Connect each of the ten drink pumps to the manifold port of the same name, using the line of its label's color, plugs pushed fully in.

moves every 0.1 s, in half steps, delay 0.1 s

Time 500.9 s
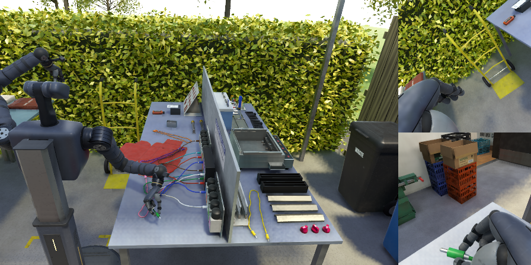C527 R455748502539578450421501439002t515535623i516559624m507545563r490542556l478541551e390730583 L283624647500600500507500400096t515512623i521394624m504394625r487393622l472396602e225615584

R560448494496466497500t502518493i503483493
R562456495498466498500t502513496i502488496
R563474497500466498500t502516494i503484494e521512473
R561492500500466500500t502514495i502486495
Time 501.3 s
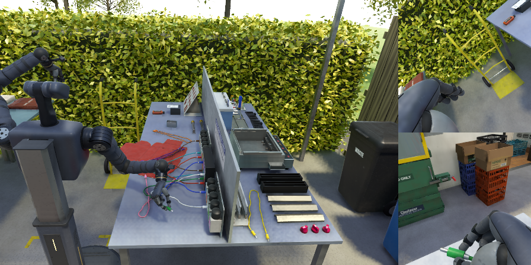C527 R471736501553576462442500419001t515536623i516559624m507545562r490543556l478541551e395732580 L283624647500600500507500400096t515512623i521394624m504394625r487393622l472396602e225616584

R559506502500464502500t502518493i503482493
R558518504501464504500t503521492i504479492
R558526506501466504500t503524490i504476490
R558532506503466505500t503527488i502474487
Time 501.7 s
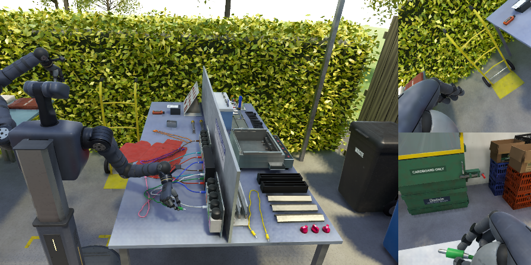C527 R484738503560577478466499406000t515536623i523558625m507545562r490543556l478541551e398734573 L283624647500600500507500400096t515512623i521394624m504394625r487393622l472396602e225615584

R560536506503466505500t506530485i497472484
R559540508501466504500t510530485i501472484e510514457
R559544508500468502500t512530485i504472485e506514454
R557544508500472502500e511510459
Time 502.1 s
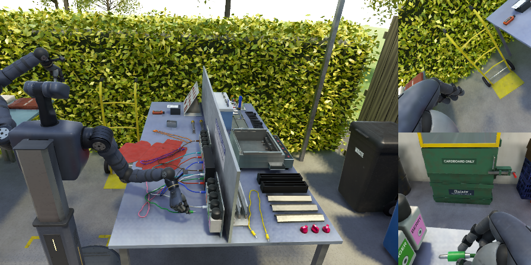C527 R498747505560580494491500400000t511536623i517558624m507545562r490543556l478541551e401737565 L283624647500600500507500400096t515512623i521394624m504394625r487393622l472396602e225616584

R552534507502480502500
R546518504i505473486
R528506503500498500500
Rt500524489i504479490
